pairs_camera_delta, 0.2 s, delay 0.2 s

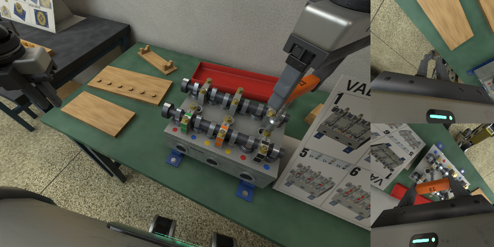R 177 -51 265, -1 59 80, -87 39 -29, 76. L -323 -51 397, 0 59 80, 98 -16 11, 20. Base. Head 14 53. Camera 461, 0 -60 -80

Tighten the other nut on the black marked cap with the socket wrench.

R: position x=+2 y=+1 z=+0 rotation rx=+0.0 ry=-0.9 rz=-1.6 grip=-10 | L: position x=+0 y=+0 z=+0
